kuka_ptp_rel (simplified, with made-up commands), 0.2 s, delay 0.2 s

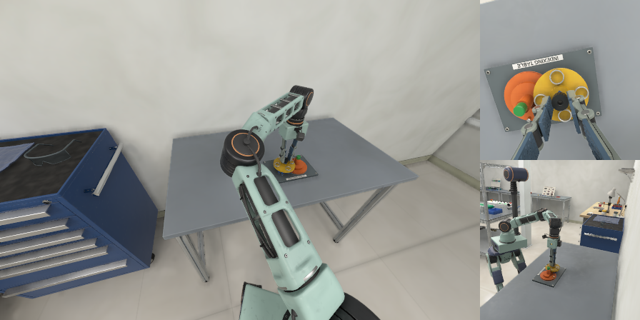R joints 132 -69 92 75 -112 -93 120, 605 88 87, 0 -2 -100, -54 84 -1, 27. Torso joints 281. Base. Head 15 42. Camera 1 156 574, 72 19 -66, 25 -97 0

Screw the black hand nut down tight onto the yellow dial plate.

PTP_REL {A1 0.21, A2 -0.95, A3 -1.18, A4 -0.30, A5 1.13, A6 -1.09, A7 11.75}
GRIP(22.7)
